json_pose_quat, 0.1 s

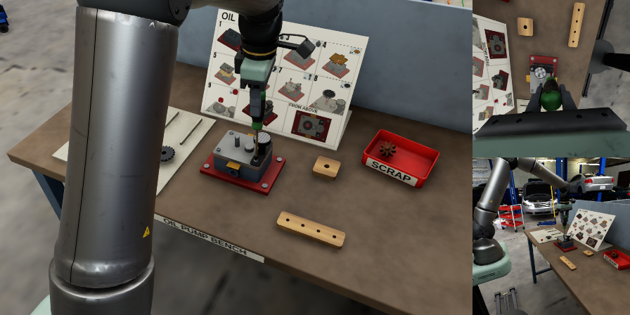R 562 29 248, 0 0 -100, -98 -18 0, 33. Camera -47 -217 741, 64 31 -70, 43 -90 -1
{"arm": {"position": [0.562, 0.029, 0.248], "rotation": [0.001, -0.768, 0.641, 0.000], "gripper": 0.033}}

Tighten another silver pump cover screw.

{"arm": {"position": [0.563, 0.029, 0.245], "rotation": [0.001, -0.587, 0.810, -0.001], "gripper": 0.001}}
